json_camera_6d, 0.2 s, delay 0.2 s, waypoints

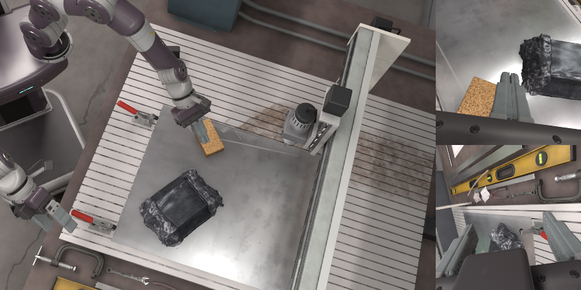R -402 204 1354, 51 70 50, -75 8 65, 94. L -41 -20 1545, 36 79 49, -78 54 -30, 0. Camera 1563, 11 -36 -93
{"right": {"position": [-0.402, 0.204, 1.354], "rotation": [-0.420, 0.707, -0.568, -0.753, 0.077, 0.653], "gripper": 0.094}, "left": {"position": [-0.041, -0.020, 1.545], "rotation": [0.506, 0.277, -0.817, -0.784, 0.543, -0.302], "gripper": 0.000}}

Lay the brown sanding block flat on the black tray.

{"right": {"position": [-0.402, 0.204, 1.354], "rotation": [-0.422, 0.705, -0.571, -0.754, 0.077, 0.652], "gripper": 0.094}, "left": {"position": [-0.035, -0.036, 1.585], "rotation": [0.510, 0.273, -0.816, -0.779, 0.548, -0.304], "gripper": 0.078}}
